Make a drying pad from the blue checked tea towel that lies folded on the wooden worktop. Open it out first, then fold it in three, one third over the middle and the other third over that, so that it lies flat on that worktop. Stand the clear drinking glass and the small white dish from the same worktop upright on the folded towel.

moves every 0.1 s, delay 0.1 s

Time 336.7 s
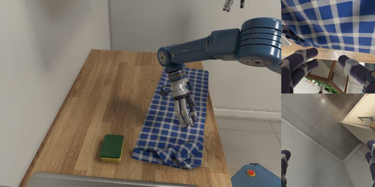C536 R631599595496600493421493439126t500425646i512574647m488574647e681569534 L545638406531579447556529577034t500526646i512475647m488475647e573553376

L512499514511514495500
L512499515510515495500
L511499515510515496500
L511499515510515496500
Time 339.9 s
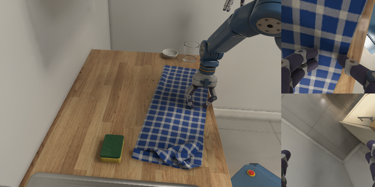C536 R631599595496600493421493439126t500425646i512574647m488574647e681569534 L561651443495599490599503488034t500526646i512475647m488475647e581537387

L502500494
Lt500501500
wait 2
L501500494t500495500i500505500m500505500
hold
Lt500495500i500505500m500505500
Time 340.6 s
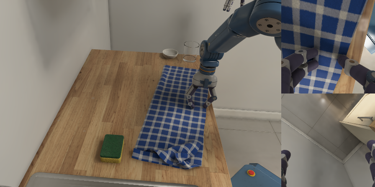C536 R631599595496600493421493439126t500425646i512574647m488574647e681569534 L561651443495599491599504488030t500524645i512476647m488477647e581537387

Lt500495500i500506500m500505500
Lt500495500i500506500m500505500
Lt500495500i500506500m500505500
Lt500495500i500506500m500506500
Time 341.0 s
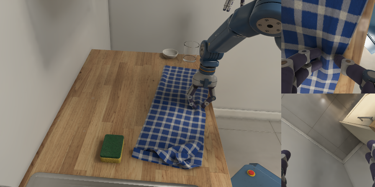C536 R631599595496600493421493439126t500425646i512574647m488574647e681569534 L561651443495599491599504488019t500518645i512481647m488483647e581537387

Lt500495500i500506500m500506500
Lt500495500i500506500m500506500
Lt500495500i500506500m500506500
Lt500495500i500506500m500506500
